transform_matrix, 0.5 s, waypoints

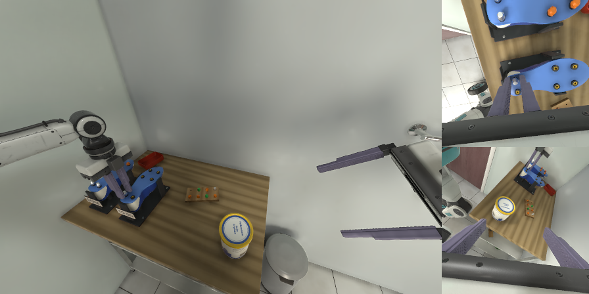R 424 -170 271, 8 78 -62, 91 20 36, 128. L 419 435 122, 0 0 -100, 99 -13 0, 20. Base. Camera 156 21 545, 81 20 -55, 24 -97 0
right matrix: -0.405 0.911 0.081 0.424 0.597 0.197 0.778 -0.170 0.692 0.363 -0.624 0.271; gripper: 0.128
left matrix: 0.131 0.991 0.002 0.419 0.991 -0.131 -0.002 0.435 -0.002 0.003 -1.000 0.122; gripper: 0.020
base: 0.000 0.000 0.000

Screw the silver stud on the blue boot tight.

right matrix: -0.405 0.911 0.081 0.424 0.598 0.197 0.777 -0.170 0.692 0.363 -0.624 0.271
left matrix: -0.862 0.508 0.002 0.419 0.508 0.862 0.001 0.435 -0.001 0.002 -1.000 0.122
